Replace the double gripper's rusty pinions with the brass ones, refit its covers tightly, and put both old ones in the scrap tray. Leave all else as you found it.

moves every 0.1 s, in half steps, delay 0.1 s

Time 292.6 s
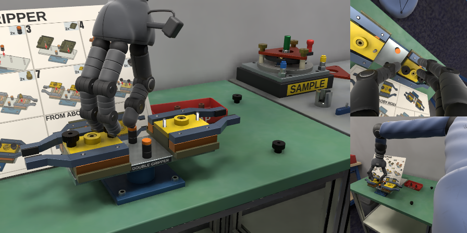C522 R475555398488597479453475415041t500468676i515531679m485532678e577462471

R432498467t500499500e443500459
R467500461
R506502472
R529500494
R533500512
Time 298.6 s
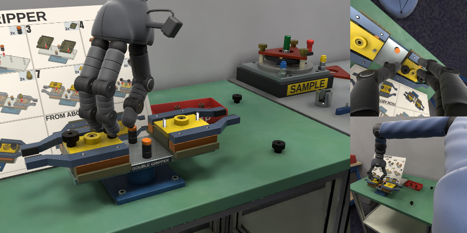C522 R475555398488597479453475415041t500468677i515531679m485532678e578463472

R428500483e447498462
R448498459t500499500e451500465
R485502463e477504485
R519502484
R532500506
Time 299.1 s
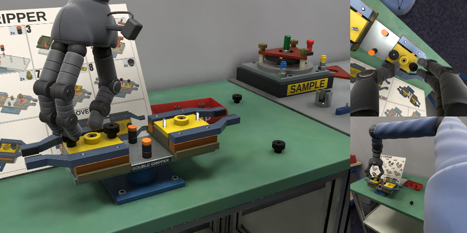C522 R466556394488597479452476415042t500467677i515531679m485532678e570462466

R533498512
R538498501
R537498484
R528498472
R518498464t500504499
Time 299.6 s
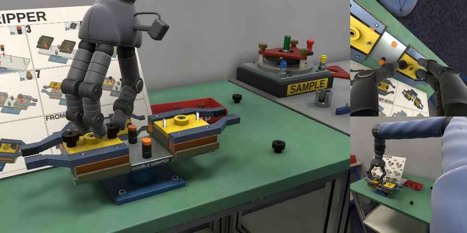C522 R475555394488597479453476415047t500463677i515531679m485532678e576463470

R504500460t500506499
R502498461t500507499e489500492
R511494469t500509499e502496499
R519492497t500508498
R516494541t500501500
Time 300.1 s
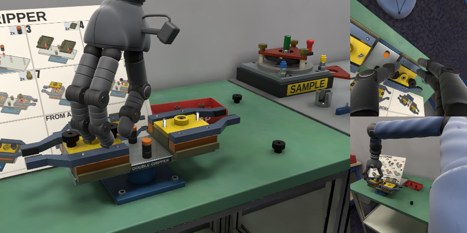C522 R478555388488597480452476415040t500469676i515531679m485532678e575462469

R494498564t500498500
R458500558
R432500526
R427498484t500499500e447496462
R448498459
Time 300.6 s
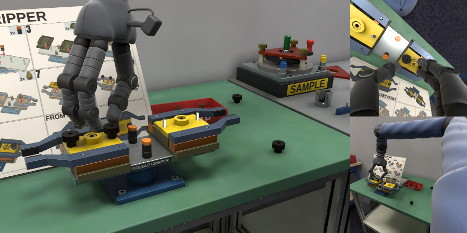C522 R467555398489597478453476415041t500468676i515531679m485532678e572463468

R487500462
R518502482
R530500507
R534500514
R539500502t500498501
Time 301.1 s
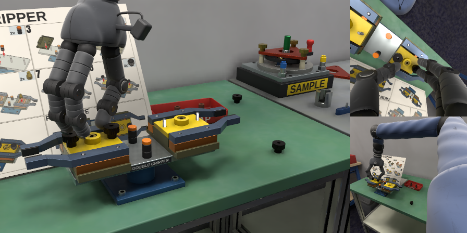C522 R468556396488597479453476415040t500469676i515531679m485532678e572463467

R538498487t500499501
R531498473
R518498464
R503500458t500504499e487498491
R500498460
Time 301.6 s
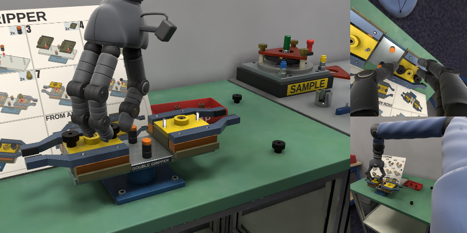C522 R476556391488597479452476415048t500461678i515531679m485532678e575462470

R510494468t500508498
R519494497t500508498
R516494541t500502500
R502496562t500499501
R483498549t500498501
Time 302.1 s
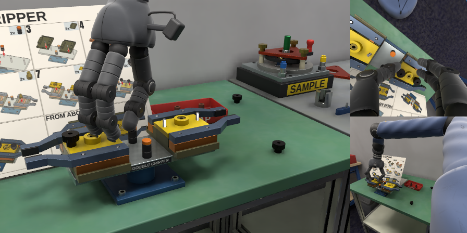C522 R479555395488597479453476415041t500468677i515531679m485532678e579463472

R474502524502484499500
R481504503508448498500e468470464
R491502496513420498500e457448443
R495498494514410497500e456442435
R497496495513410500500e460444435
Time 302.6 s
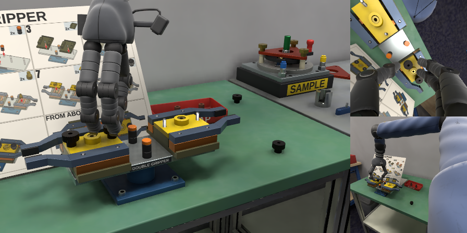C522 R475556398500598483501483402042t500467677i515531679m485532678e571454462

R498496496513410503500
R501498497511428503500
R499498498507462501500
R499498498
hold
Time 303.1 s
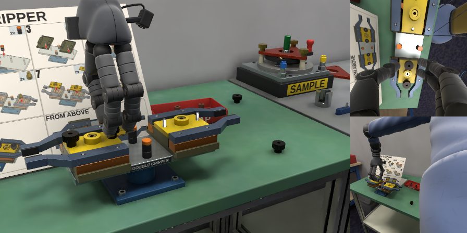C522 R475555399505600491550490414042t500467677i515531679m485532678e567445453

hold
R499498494502464504500t500506500i500494500m500494500
R498500492505424504500e492466466
R498502492505410506500t500506500i500494500e492458459
R499504494506416508500t500506500i500494500m500494500
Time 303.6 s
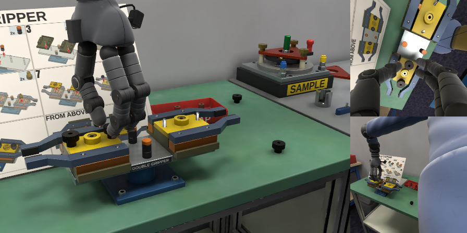C522 R474556398505600496582494443031t500473677i515526679m485527678e566439447

R503506496505448509500t500506500i500494500m500494500
R502506499504482507500t500506500i500494500
R502504499t500506500i500494500m500494500
R500500496501500502500t500506500i500494500m500494500
Rt500500499i500494500m500494500
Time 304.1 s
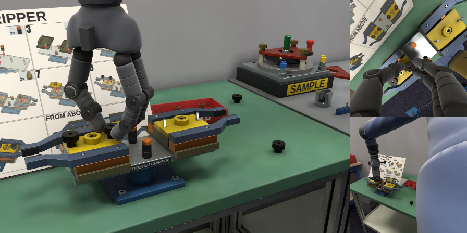C522 R474558398500600500593500464016t500480677i515518679m485519678e567436446

Ri500498499m500494499
Rt500508497i500494497m500496498
Rt500518494i500488495m500491496
Rt500527489i500482492m500485493
R501498497500506500500t500527488i500480492m500483493
R501498497500530500500m500483493
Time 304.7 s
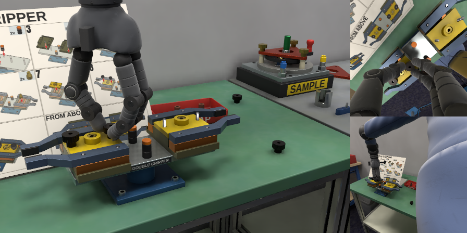C522 R474558398500600500593500463011t500482676i515517678m485516678e567437446

R503498496500554500500
R503498496501570502500
R504498498503574501500e497524515
R503496496500574500500
R503498496500568500500
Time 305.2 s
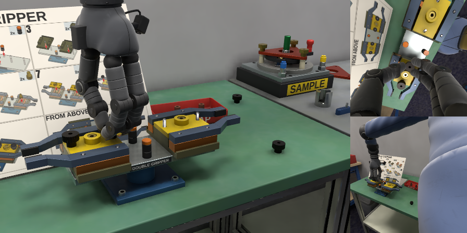C522 R474558398499600500561500420011t500482677i515515678m485516678e566442450

R501498497500542500500
hold
Ri500484493m500481492
hold
R501498497500500500500
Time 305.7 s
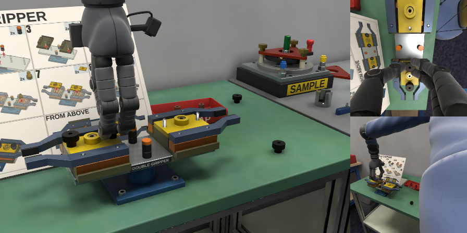C522 R475558399500600500539500408010t500482677i515514678m485517678e566444452

hold
hold
hold
R501498497500500500500
hold
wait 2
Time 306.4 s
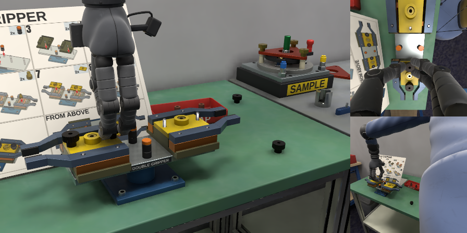C522 R475558399499600499540500408010t500482677i515514678m485517678e567444452

Rt500524488i500485493
R500498496t500512495i500493497m500491497e496494493
R497496495502502499500t500499500i500501500m500500501e496484484
Rt500498500i500502500m500501500
R497496495500492500500t500497500i500503500m500503500
R498496496500458500500t500497500i500504500m500504500
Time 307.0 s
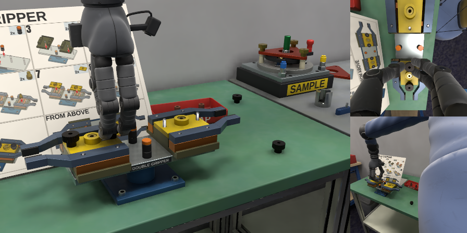C522 R475558398500600500542500409016t500479677i515516678m485519678e567442450

R498496496500424500500t500496500i500507500m500506500e503476483
R497496495500406500500i500507500m500503500
R500498496500404500500i500505500
R501500497500434500500i500502500
R499500498500474500500
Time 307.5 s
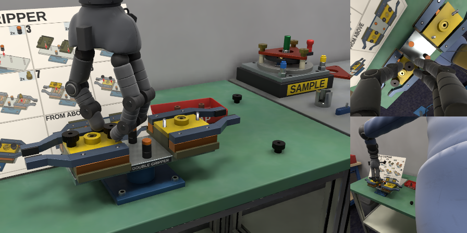C522 R474558398500600500592500462026t500475677i515524678m485523678e567435445

R499498498
hold
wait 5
Rt500506500i500495500m500494500
hold
Rt500506500i500495500m500494500
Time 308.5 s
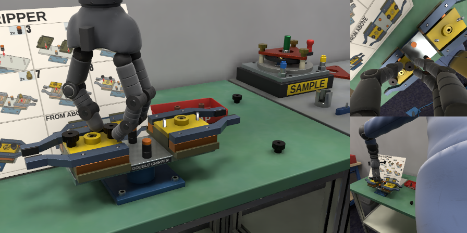C522 R474558398500600500593500464021t500477677i515522678m485521678e567435445

Rt500501500i500495500m500494500
Ri500495500m500498499
Rt500504499i500499500m500497499
Rt500514495i500493497m500491496
Rt500523490i500486494m500484494
R501498497500510500500t500523489i500484493m500483493e500502500
R501496497500538500500t500523489i500483493m500482493e499510507
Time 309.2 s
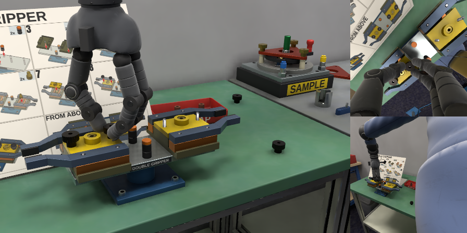C522 R474558398500600500592500461012t500482677i515517678m485516678e567435445

R502496499500560500500t500525488i500482492m500481492
R502496499501570502500
R501496497501574502500i500485493m500479491
R500496496500572500500i500486494e494524514
R500496496500562500500
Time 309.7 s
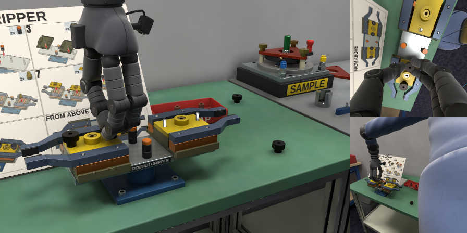C522 R475558399499600500558500418011t500482676i515514677m485517678e567440449

R500496496502534499500
hold
R500498496500500500500
hold
hold
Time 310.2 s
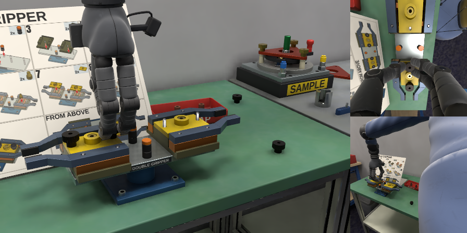C522 R475558399499600500540500408010t500482676i515513677m485517678e567442451

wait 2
Rt500520491i500490496m500482493
R500496496502500499500t500508497i500496499m500493498
R500492496t500499500i500501500m500501500
R498488496t500498500i500502500m500502500
R499480498t500497500i500503500m500502500
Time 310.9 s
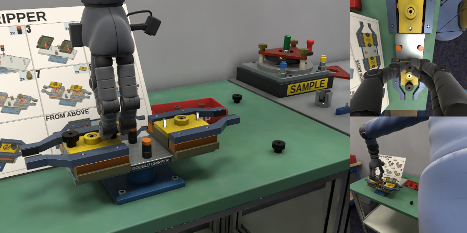C522 R475557399500600500540500409015t500480677i515516677m485520679e567442450

R500472500t500497499i500503499m500503499
R509470513t500489500i500512500m500510499
R523472531i500513501
R538478557t500492500m500508500
R551484577e565490543
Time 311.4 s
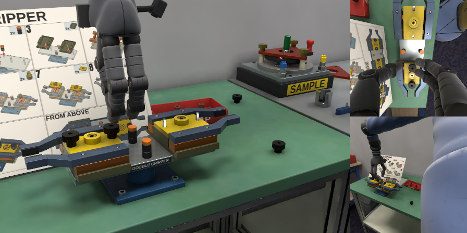C522 R480551406500600500540500408037t500469677i515528678m485529678e575438454

R561488593e576492549
R567492600i500501500e584498554
R567496600i500501500e583504552
R566496603502498499500e583504548
R568496602e583506543
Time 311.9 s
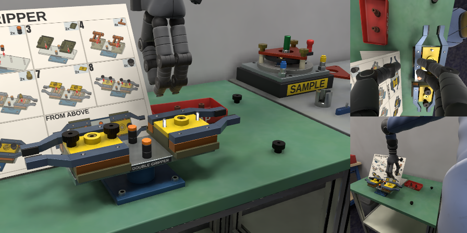C522 R497549433499600500541500409039t500468676i515530678m485530678e598437468

R568498602e581508540
R569498604501500497500e582510537
R568496602e579510532
R566496603e577510528
R565498601e574512525
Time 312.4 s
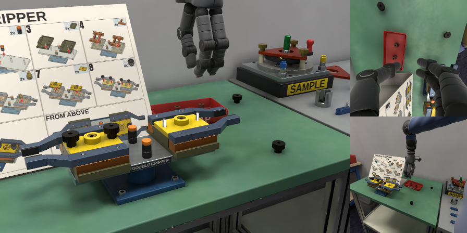C522 R516549462500600500541500409039t500468676i515530678m485530678e622439477

R567502600e570514523
R567506600e568516519
R566516599502498499500e562522520
R562528594e554530522
R552542579e539534523
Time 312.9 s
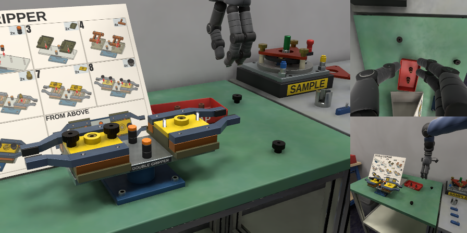C522 R534553490499600499542500409039t500468676i515530678m485530678e641444483

R542556564e528540524
R528562542e514540522
R516562523e507536519
R508552507
R503540501
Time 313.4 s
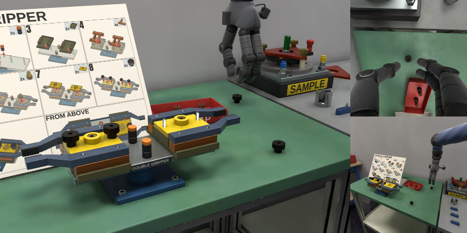C522 R541570501500600500542500409039t500468676i515530678m485530678e645453488

R501520497
hold
hold
hold
hold
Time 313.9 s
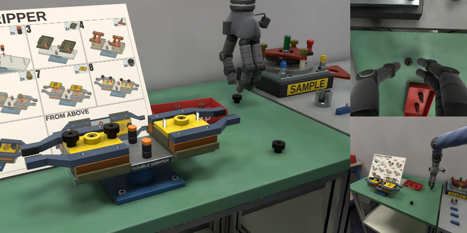C522 R541573501500600500542500409039t500468676i515530678m485530678e645455489

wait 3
R498512501500498500500t500505500i500495500m500495500
R498526501
R498534501i500495500m500495500
R500530500500500500500t500505500i500495500m500495500
R499522498t500504500i500495500m500495500
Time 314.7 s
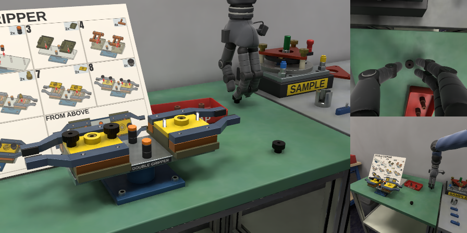C522 R541580502500600500543500410029t500474676i515525678m485525678e643458490

R500514496t500504500i500495500m500495500
Rt500504500i500495500m500495500
R501500497t500504500i500495500m500495500
Rt500504500i500495500m500495500
Rt500504500i500495500m500495500
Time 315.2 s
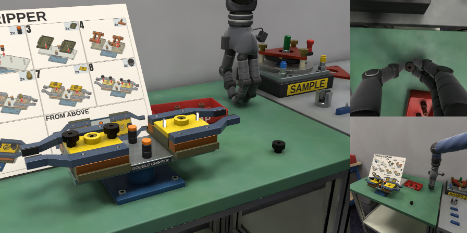C522 R541582502500600500543500410016t500479677i515518678m485518678e643460491

Rt500501499i500499499m500499499
Rt500504498i500497498m500497498
Ri500497498m500497498
R501492497t500505499m500496499
R501486497
R501478497e498492496
R498470496e499486494
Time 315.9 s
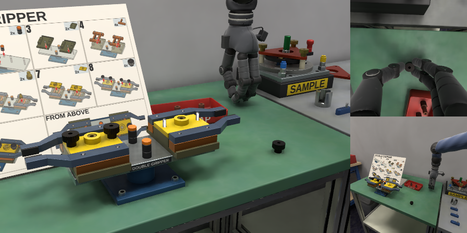C522 R541580502500600500543500410015t500480677i515518678m485517678e643458490

R497454495e500480491
R495438491e503474487
R491422478e501466484
R482410460e492460479
R469414435499502498500e477460478
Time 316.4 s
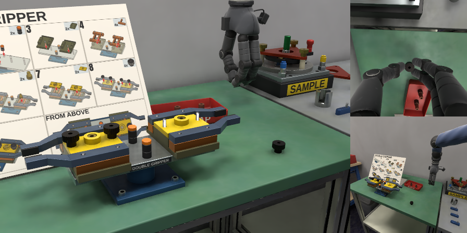C522 R540565499500600500543500410015t500480677i515518678m485517678e644449486

R458428414e464462478
R451446399500502500500e455468478
R448462394e450476481
R448476390e442484483
R446482390e437486483
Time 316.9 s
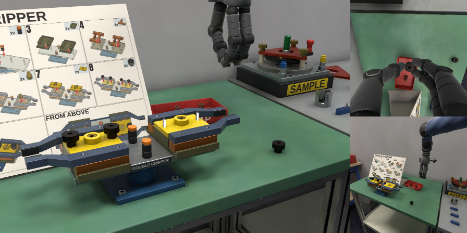C522 R528550475500600501541501409015t500480677i515518678m485517678e632440479

R444490387498502501500e433490483
R446494386e430494482
R449498387e428498478
R447498388e425498476
R447500388498502501500e423498472
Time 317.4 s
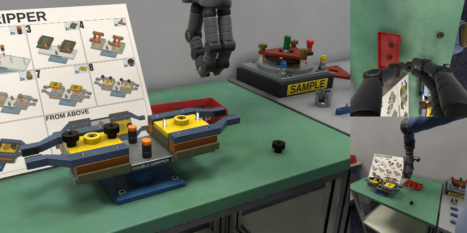C522 R513549445500600501540500409015t500480677i515518678m485517678e612436472

R448500390
R453504398
R456504410
R463504423498502501500e442504474
R471508434
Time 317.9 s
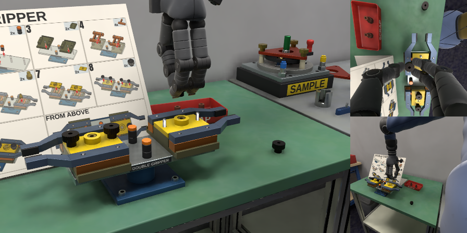C522 R500550418500600500539500408015t500480677i515518678m485517678e593436464

R478512448
R484514465
R491508482
hold
hold
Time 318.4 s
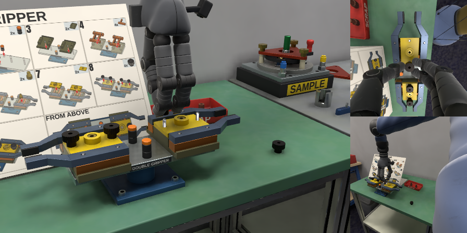C522 R495553409500600500539500408015t500480677i515518678m485517678e586437461

hold
hold
hold
R501498497
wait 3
R501500497
R500502496502500499500
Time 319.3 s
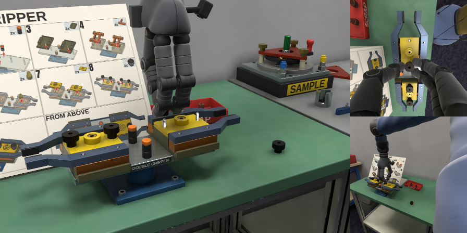C522 R495553409500600500539500408015t500480677i515518678m485517678e586438461

R500506496
R500508496
R501508497
R501508497
R501510497
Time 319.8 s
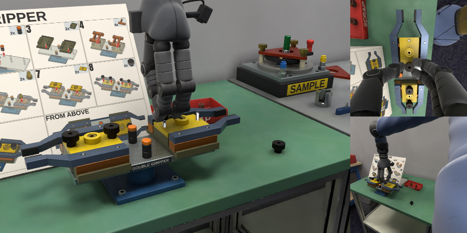C522 R495555409500600500539500408015t500480677i515518678m485517678e585439462

R501510497
R501506497
Rt500505498i500498500
hold
hold
R501498497501536502500e500508504
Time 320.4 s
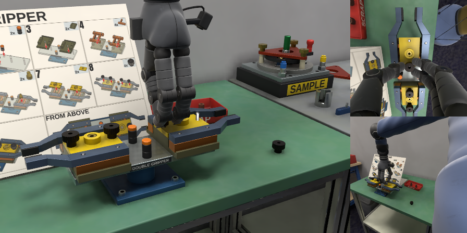C522 R495557409500600500539500408015t500480677i515518678m485517678e584440462

R501498497501570502500
R501498497500580500500e501498497
R501500497500574500500e502484490
R500498496500546500500
R499498498500516500500
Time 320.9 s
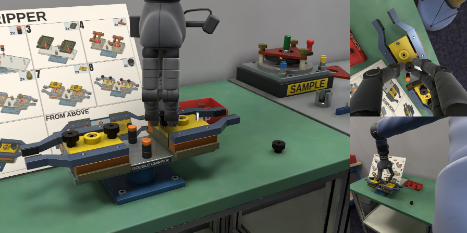C522 R496557409500600500481500402014t500480676i515518678m485517678e585439462

R499498498
hold
Rt500504499m500497499
Rt500501500i500499500m500499500
Rt500499500i500501500m500501500
Rt500498500i500502500m500502500
Rt500497500i500504500m500504500
Rt500496500i500505500m500505500
Rt500488500i500513500m500513500
